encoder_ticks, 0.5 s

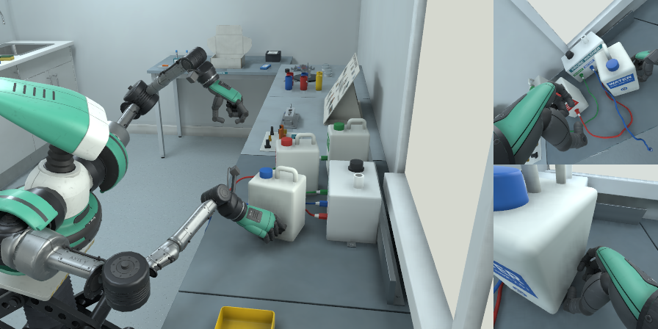R joints 94 16 -78 90 -137 67 -83, 622 119 875, 9 51 -85, 99 -17 1, 20, tips 18 22 107, 17 71 107, 7 44 74, -9 40 66, -21 40 59. L joints -4 111 59 105 100 -88 32, 486 318 1126, -1 2 -100, -100 0 1, 18, tips 17 -24 106, 17 -70 108, 6 -43 74, -10 -40 66, -21 -39 59. Torso joints 137. Base. Camera 746 -1003 1600, -14 90 -41, 99 15 -2
3121,2231,1160,3074,489,2811,1106,20,18,22,107,17,71,107,7,44,74,-9,40,66,-21,40,59,2000,3308,2717,3247,3191,1042,2411,18,17,-24,106,17,-70,108,6,-43,74,-10,-40,66,-21,-39,59,137,0,0,2048

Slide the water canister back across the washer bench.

3120,2217,1156,3069,491,2803,1100,16,17,24,106,18,65,108,7,44,75,-9,40,66,-21,39,59,2000,3305,2717,3246,3190,1042,2408,18,17,-24,106,17,-71,108,6,-44,75,-10,-40,66,-21,-40,59,137,0,0,2048
